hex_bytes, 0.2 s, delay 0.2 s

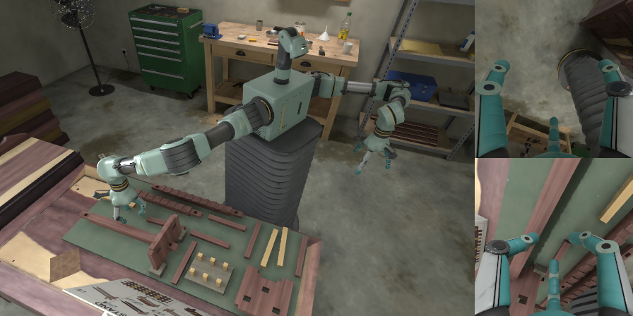R -393 850 609, 1 100 -5, 37 4 93, 55, tips 0 -36 146, 31 18 146, -31 18 147. L 572 741 812, 0 100 0, -71 0 -70, 142, tips 0 82 147, 71 -41 147, -71 -41 147. Base. Camera 969, 2 67 74, 100 -3 0

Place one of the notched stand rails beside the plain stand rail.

7FCA878B37CD81E7FC9C3800800800800800800800800800800800800800800800000800800800800800800800800800800800800
